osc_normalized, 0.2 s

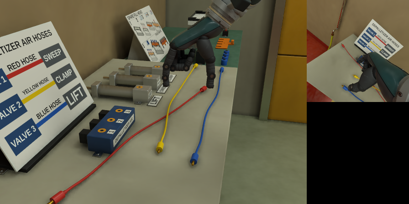R 482 -202 1089, 1 8 -100, 100 -2 0, 54, tips 15 -1 124, 15 92 126, 6 44 74, -10 40 66, -21 39 60. Base. Camera 484 447 1332, 10 -91 -41, -99 -10 -1

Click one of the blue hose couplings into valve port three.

[-0.008, -0.016, -0.221, 0.098, -0.008, -0.034, 0.16, 0.000, 0.056, 0.002, 0.000, -0.040, -0.001, 0.000, 0.000, 0.000, 0.000, 0.000, 0.000, 0.000, 0.000, 0.000, 0.000, 0.000, 0.000]
